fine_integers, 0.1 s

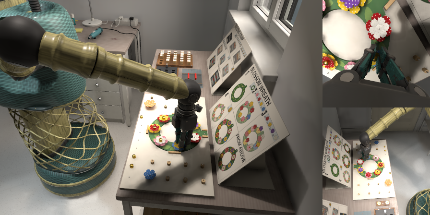R 806 -314 46, -1 0 -100, 60 -80 0, 12. Camera 856 -939 694, -17 77 -61, 98 22 0
80618,-31362,4627,-29774,-9984,77,1236

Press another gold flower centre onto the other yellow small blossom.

80660,-31342,4578,-29776,-9989,62,2736
